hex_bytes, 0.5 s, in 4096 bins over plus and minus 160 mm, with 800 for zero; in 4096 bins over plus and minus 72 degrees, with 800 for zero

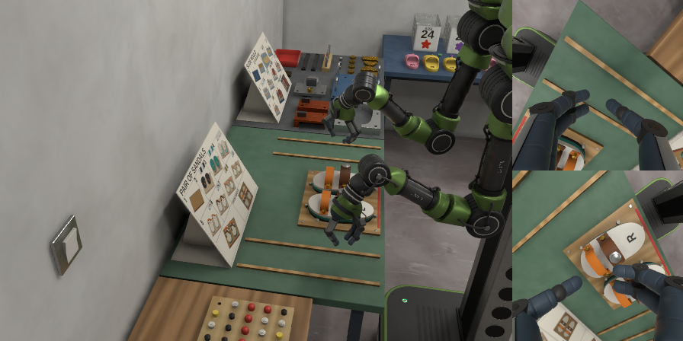R 290 948 1604, 0 100 0, 75 1 -66, 38, tips 0 -28 129, 12 27 131, -12 27 130. L 246 1019 1158, 0 100 0, -95 0 -32, 23, tips 0 20 146, 12 -20 146, -12 -19 147. Base. Camera 1139, 0 56 83, 100 0 0

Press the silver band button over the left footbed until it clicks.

done
